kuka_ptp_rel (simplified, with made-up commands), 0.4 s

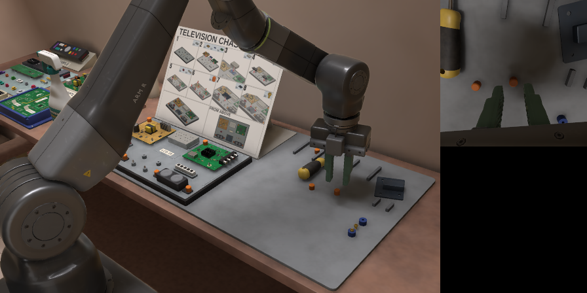R joints 11 53 72 0 55 -26, 616 -179 756, 0 0 -100, 25 -97 0, 25. Torso joints 351. Base. Camera -167 -620 1355, 61 61 -50, 68 -73 -7

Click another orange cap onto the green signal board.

PTP_REL {A1 -0.08, A2 1.35, A3 0.08, A4 0.00, A5 -1.42, A6 0.09}
